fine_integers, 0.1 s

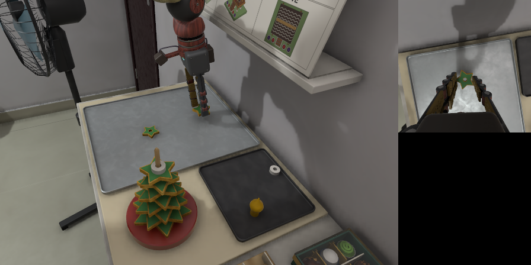R 794 152 68, 17 -1 -98, -11 -99 -1, 41. Camera 518 -401 497, 34 68 -65, 91 -41 4
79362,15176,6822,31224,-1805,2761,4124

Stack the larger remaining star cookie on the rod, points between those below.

76801,11620,9914,31091,-3116,2720,3893
